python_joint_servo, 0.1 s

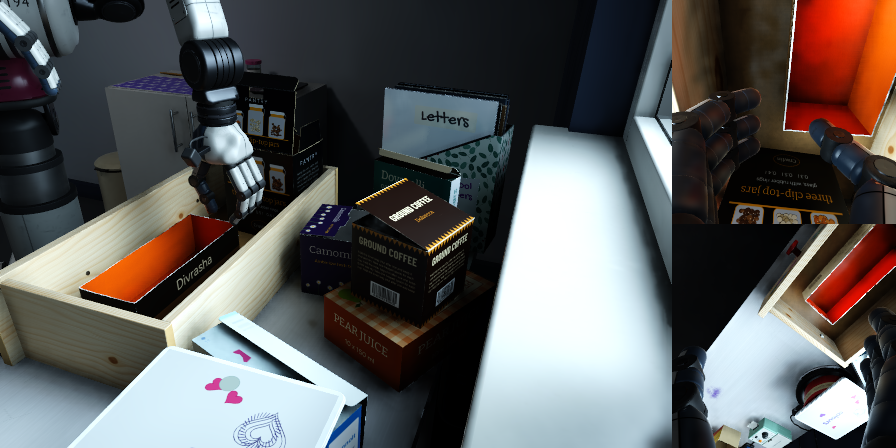R joints 140 -12 44 68 -24 -73 -42, 539 70 372, 0 0 -100, 0 100 0, 126, tips 0 -75 145, 23 74 147, 0 74 147, -23 74 147. L joints 135 9 -12 109 11 -21 21, 483 351 135, 1 0 -100, -70 -71 0, 39, tips 0 30 145, 23 -27 147, 0 -27 147, -23 -27 147. Torso joints 213. Camera 1257 226 495, -82 34 -46, 38 92 0
right.servo_j([2.443, -0.204, 0.767, 1.186, -0.417, -1.266, -0.739])
right.gripper.move(0.126)
right.move_thumb(0.000, -0.075, 0.145)
right.move_index(0.023, 0.074, 0.147)
right.move_middle(0.000, 0.074, 0.147)
right.move_ring(-0.023, 0.074, 0.147)
left.servo_j([2.364, 0.149, -0.211, 1.907, 0.196, -0.364, 0.362])
left.gripper.move(0.039)
left.move_thumb(0.000, 0.030, 0.145)
left.move_index(0.023, -0.027, 0.147)
left.move_middle(0.000, -0.027, 0.147)
left.move_ring(-0.023, -0.027, 0.147)
torso.move(0.213)

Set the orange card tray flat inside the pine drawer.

left.servo_j([2.479, 0.115, -0.242, 1.930, 0.189, -0.466, 0.372])
left.gripper.move(0.045)
left.move_thumb(0.000, 0.033, 0.145)
left.move_index(0.023, -0.030, 0.147)
left.move_middle(0.000, -0.030, 0.147)
left.move_ring(-0.023, -0.031, 0.147)
